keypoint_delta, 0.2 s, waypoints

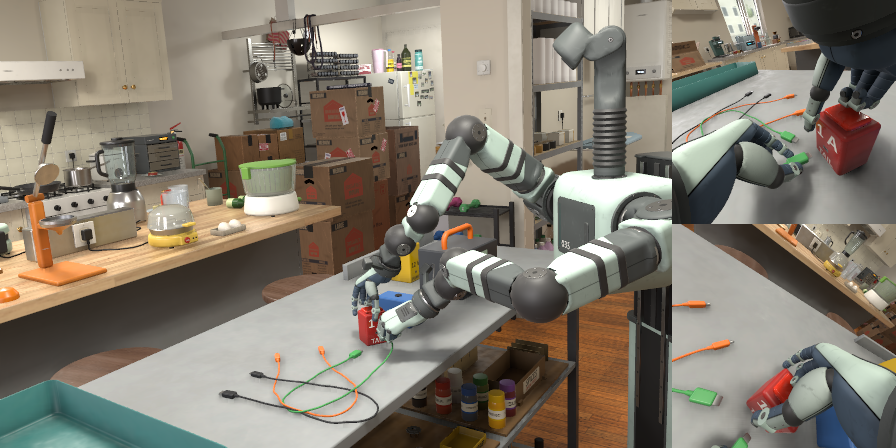R 30 501 1410, -14 97 -20, -54 9 84, 45, tips 13 0 104, 13 79 105, 5 36 62, -8 33 56. L 76 533 1345, -23 80 56, 92 0 39, 3, tips 14 -28 104, 13 -50 106, 5 -38 53, -9 -36 47. Base. Camera 573, -1 20 98, 100 7 0

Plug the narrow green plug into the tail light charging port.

R501519502501499496501500496t500500500i500500500m500500499r500500500 L497502506496500499505500502t501491497i502510496m500500501r500500500 B500500500
